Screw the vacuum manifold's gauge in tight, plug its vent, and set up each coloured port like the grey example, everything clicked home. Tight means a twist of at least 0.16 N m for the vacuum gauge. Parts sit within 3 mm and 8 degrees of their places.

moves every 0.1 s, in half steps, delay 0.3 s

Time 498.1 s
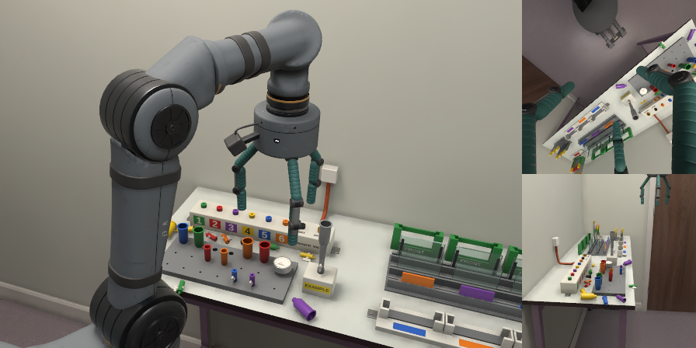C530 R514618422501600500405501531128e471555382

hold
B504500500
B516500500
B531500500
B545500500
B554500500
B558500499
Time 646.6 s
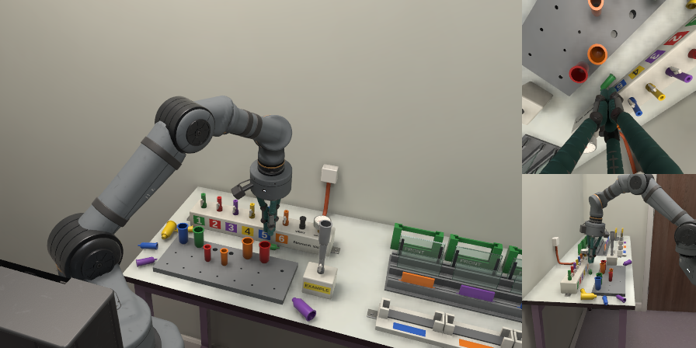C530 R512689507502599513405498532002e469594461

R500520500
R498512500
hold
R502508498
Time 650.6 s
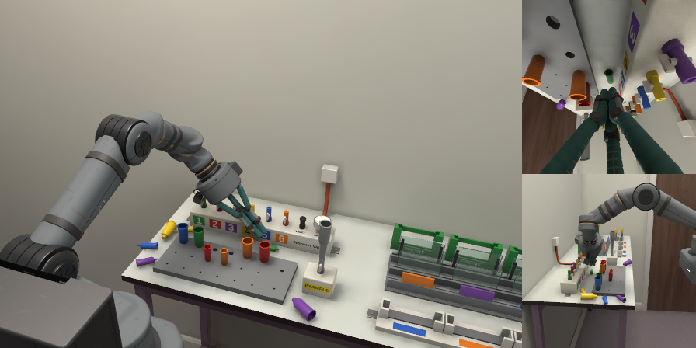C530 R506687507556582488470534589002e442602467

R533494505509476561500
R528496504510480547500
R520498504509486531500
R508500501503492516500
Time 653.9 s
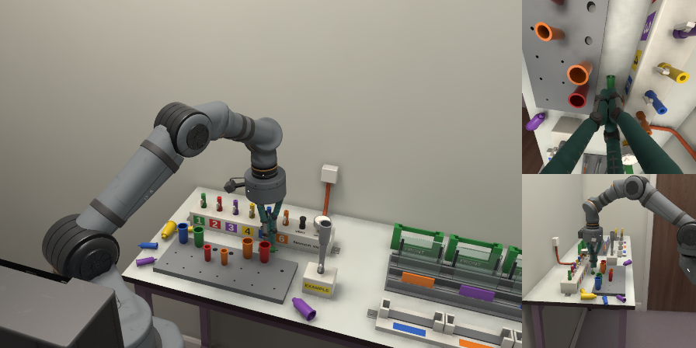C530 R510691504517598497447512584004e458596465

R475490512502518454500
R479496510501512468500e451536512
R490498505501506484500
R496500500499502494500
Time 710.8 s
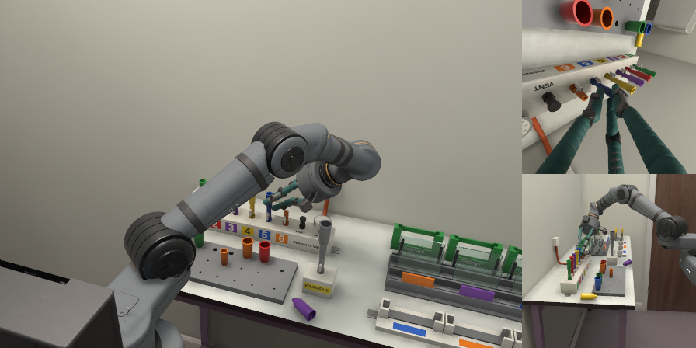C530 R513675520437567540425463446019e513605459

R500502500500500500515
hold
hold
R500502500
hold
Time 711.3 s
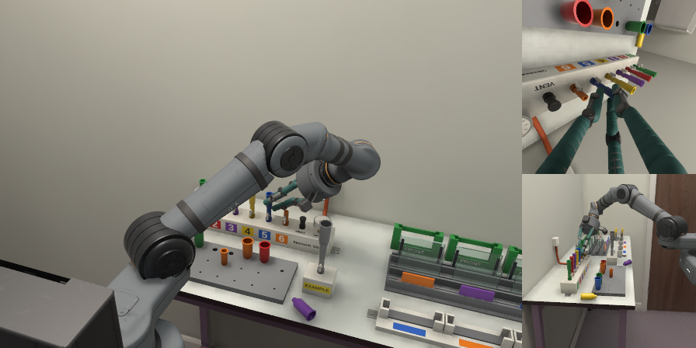C530 R513675520438567541425463446025e513605459

hold
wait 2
R504496498
R510490495500500500495
R519480488
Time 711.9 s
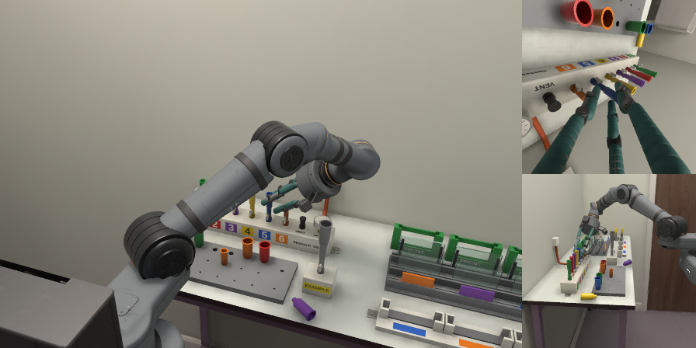C530 R513675520438567540425463446035e513605459

R527472482500500498500
R522466480499496494500
R510464479499492486500e485474491
R481472469498488478500e447454492
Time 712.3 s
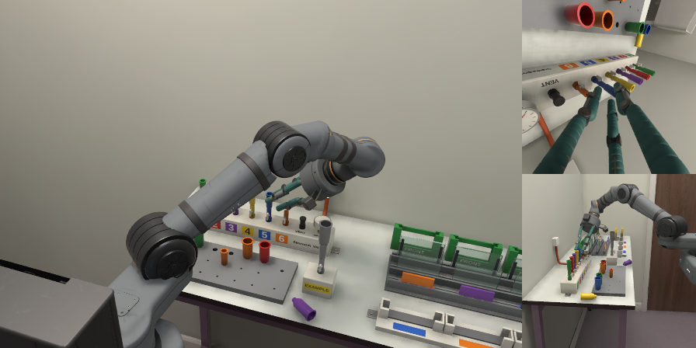C530 R517671517438567540424463446030e515603457

R448482456497484470500e409428488
R423490442494474456500
R410496429489466447500
R403504426483460443500
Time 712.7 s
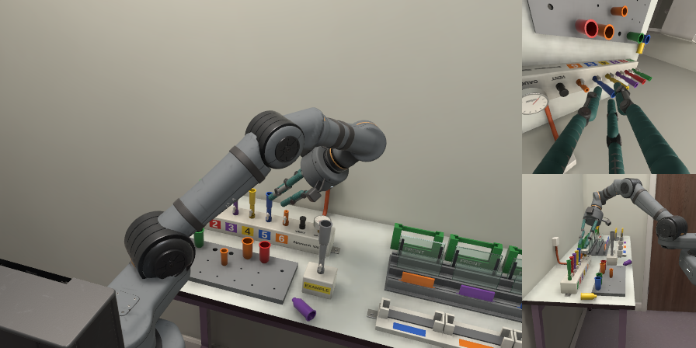C530 R514665511446576535424474440030e505593455

R405512426481458445500
R418524435480460452500
R435538445481466461500
R455552462481472469500
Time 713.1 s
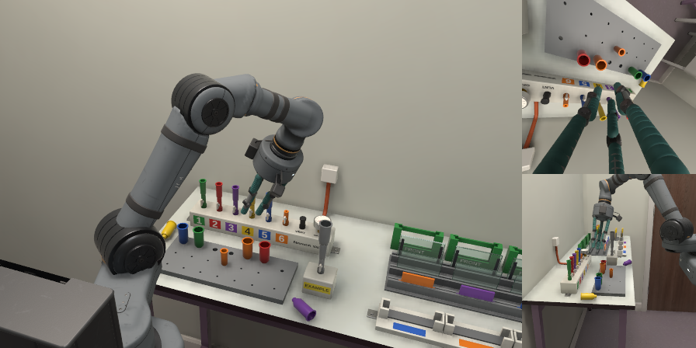C530 R495665496474595518437498422030e470575449

R470560476484478477500
R481552488489486485500
R492538495493492491500
R498518498
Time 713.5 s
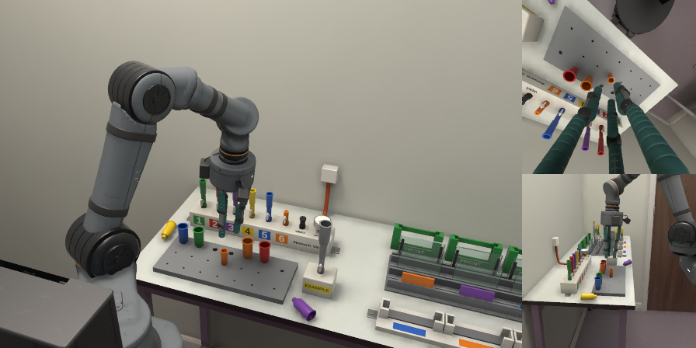C530 R484675487496600503455501411030e452573447

R500506500
hold
hold
R502504500
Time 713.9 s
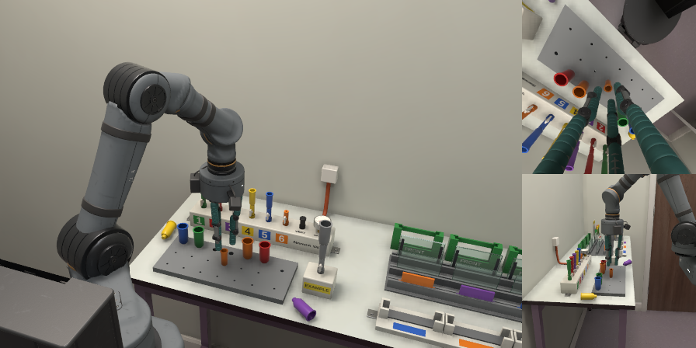C530 R483681487500600500458500409030e451574449

R502512502
R502526502
R502536502
R502538502
R500534502500500500478
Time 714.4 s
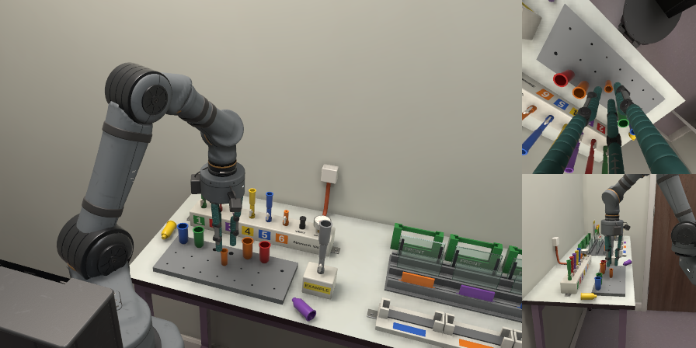C530 R483682487500600500458500409030e452575450

R498526500
R500516498
R500506500
hold
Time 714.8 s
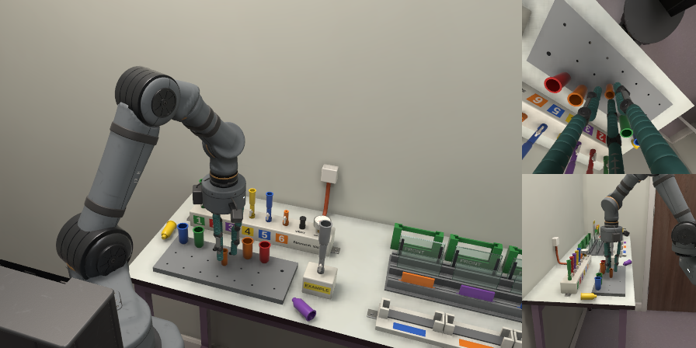C530 R484690487499600500458500409026e455577454

hold
R500496502
R500486502
R502466502500498500500
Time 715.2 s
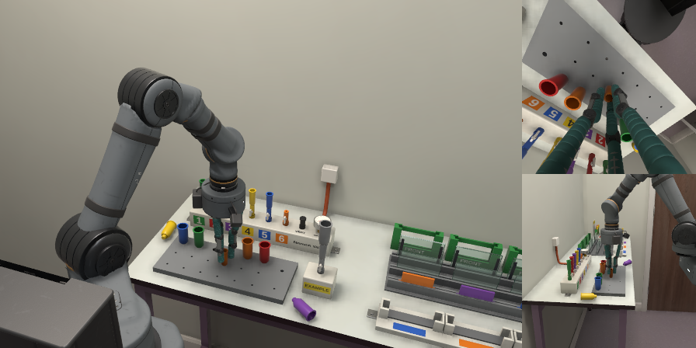C530 R484691487500600500458500409017e455577454

R504444504500496500500
R513420509500492500500
R526406520500488500500
R543414534500488500500
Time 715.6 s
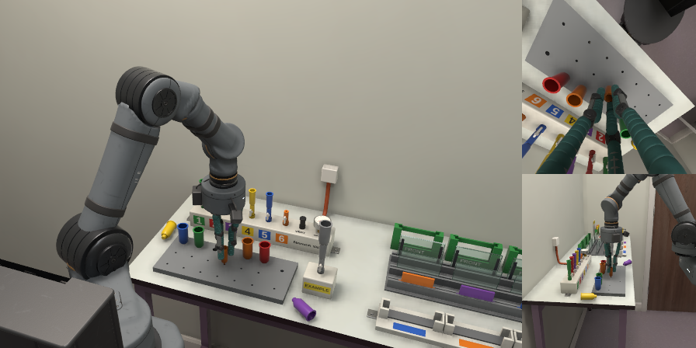C530 R484686487500600500459500409017e453575451

R562434549498486502500
R584458565498484502500
R599478578500482500500
R605492583502482500500
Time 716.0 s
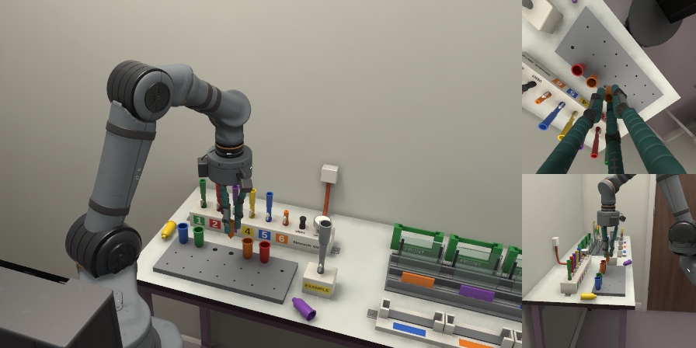C530 R490668493501600500466500406017e457573451

R603500582504482500500e598566566
R588506569504486500500
R567508553
R539508531504496498500
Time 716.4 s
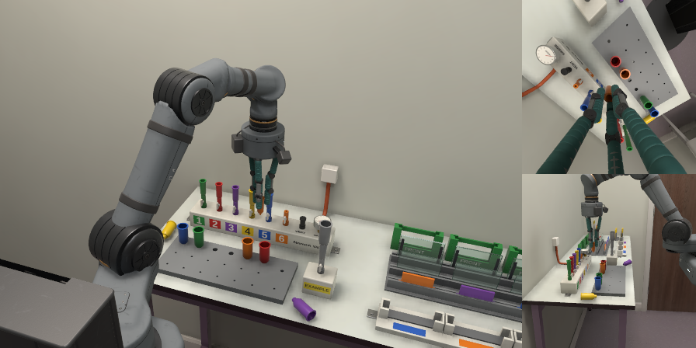C530 R511663509500600498479498402017e477584465

R517512513
hold
R500502502500500500500
hold
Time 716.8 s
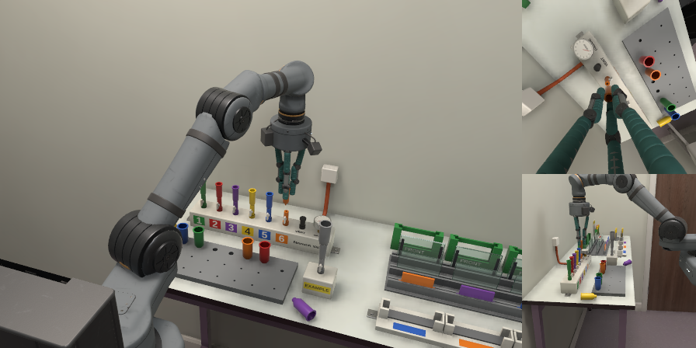C530 R523665518500600500484500401017e487592471

hold
R500508498
R498514496
R498516496
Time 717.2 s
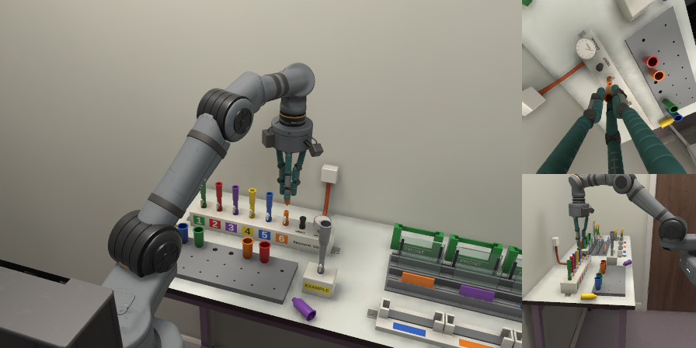C530 R523665518500600500484500401017e487593471

R502514498502500500500
R500514500
R500514500
R500516500
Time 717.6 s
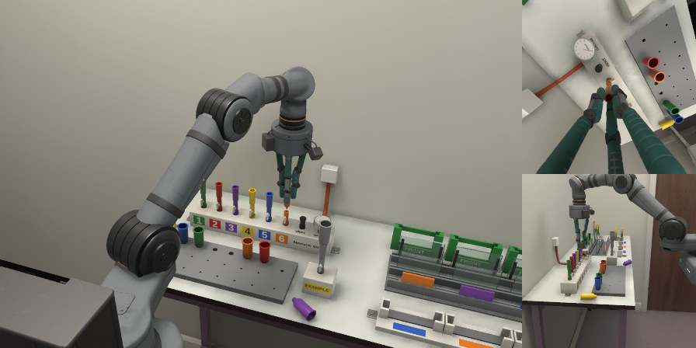C530 R523668518500600500484500401017e486592471

R500516500
R500516500
R500522500
R502528502
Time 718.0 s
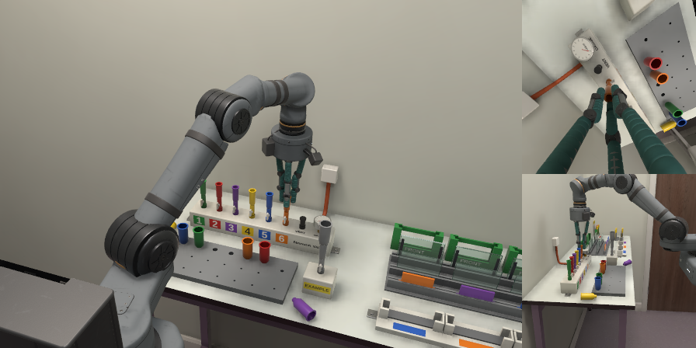C530 R523671518500600501484501401017e486593471

R502532502
R502534502
R502530500
R502518500
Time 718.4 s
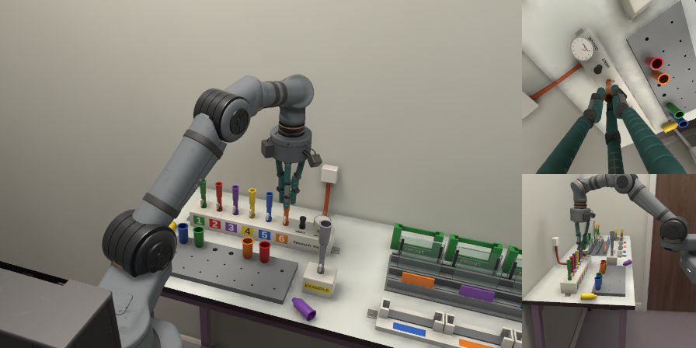C530 R522671518500600502484502401017e486593471

R502506500496500502500
R502502500
R502498500
hold
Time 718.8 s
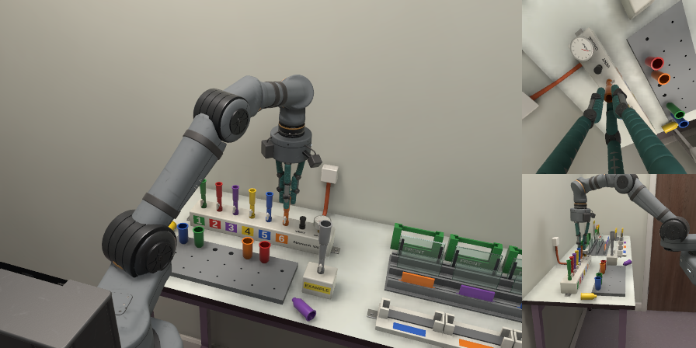C530 R523671518500600502484502401017e486593471

hold
hold
R500500500500500500512
hold
R500502500
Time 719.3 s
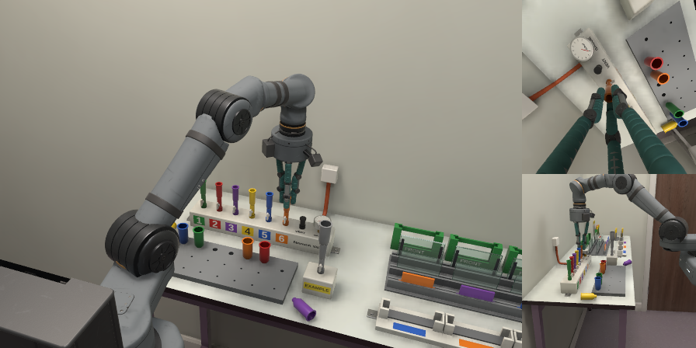C530 R523671518500600501484501401017e487593471

R500502500
hold
hold
R500494500
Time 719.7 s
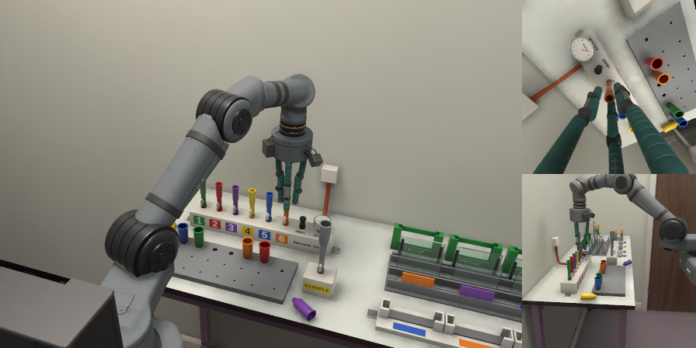C530 R523672518500600501484501401029e487593471

R500484500
R500470500
R494460499
R479460494500504500500
R457466490500508500500
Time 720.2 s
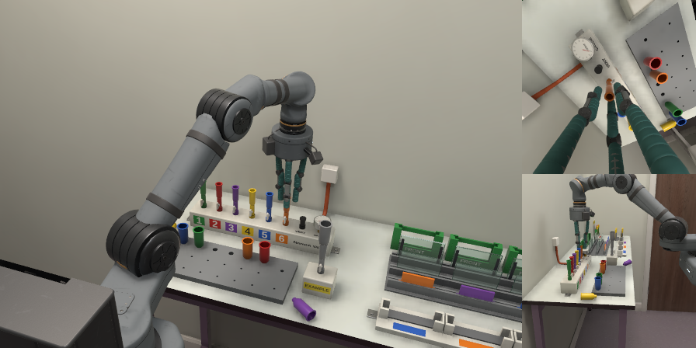C530 R523668518500600501484501401029e487592470

R422474484498514500500
R396484477498520500509e410458476
R381492474498524500500e397460469
R379496472498528500500e401464466
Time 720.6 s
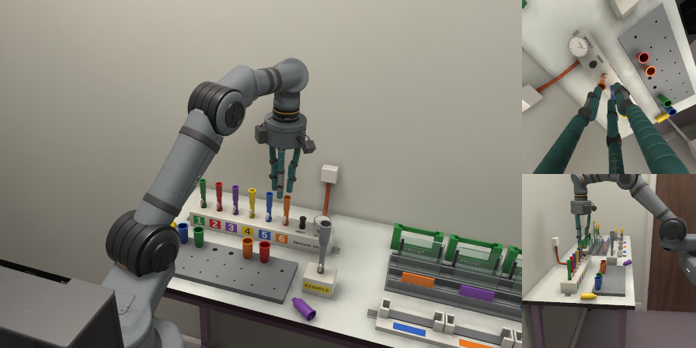C530 R514661516500600501478501402029e479586467

R381506472498530500500
R385516472498528500500
R394530475498526500500
R410542478498522502500
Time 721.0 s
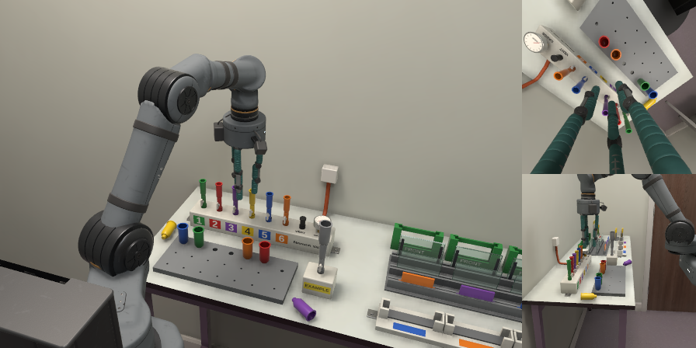C530 R488660510500600501459501409038e457577459

R436554483498518502500
R457560490498514500500
R478552496498510500500
R492538499
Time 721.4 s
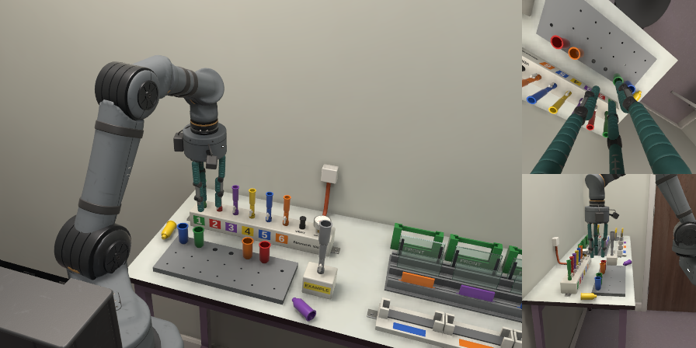C530 R469669505500600501444501417038e444575455

R500520500
R500506500
hold
hold
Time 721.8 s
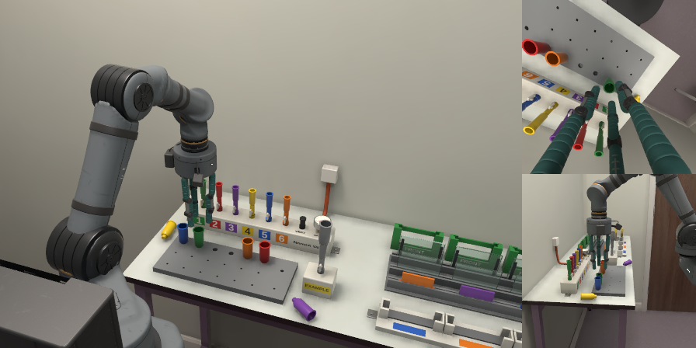C530 R466677505500600500441500420038e443577457

R500506502
R498514504
R498528504
R498540502500502500500
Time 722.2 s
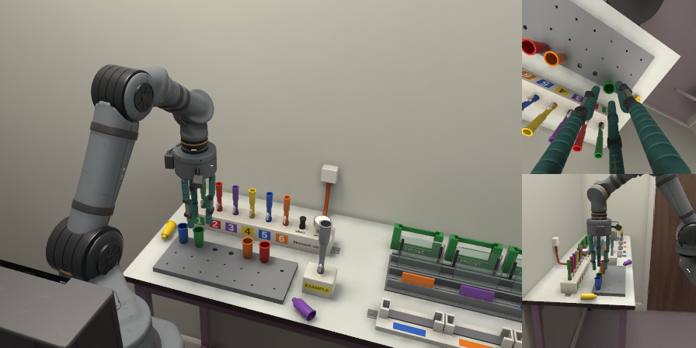C530 R466678505500600500441500419038e443577457

R500544500
R500538500500500500476
R500526500
R500516500
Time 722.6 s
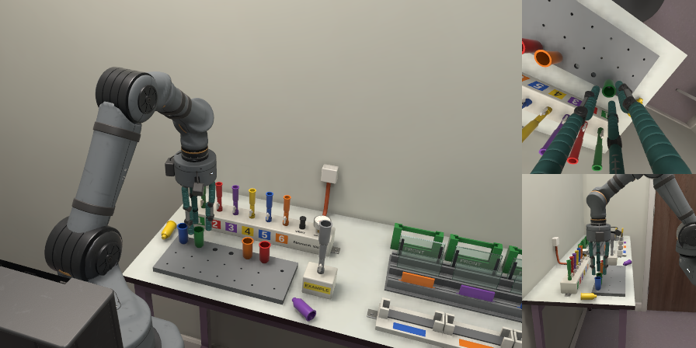C530 R465685505500600500440500420038e444579460

R500508500
hold
hold
hold
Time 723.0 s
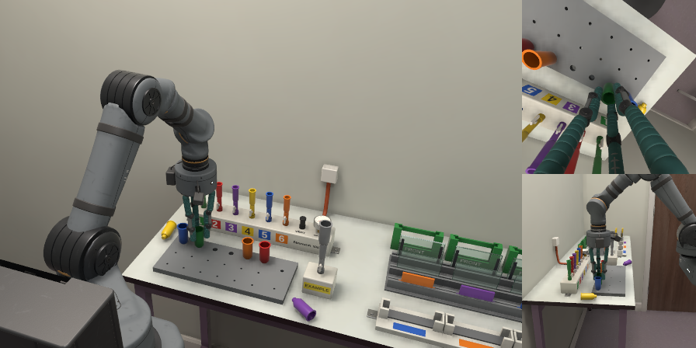C530 R466689505500600500440500420026e445581462

hold
R500496500
R500488500
R500468500500498500500
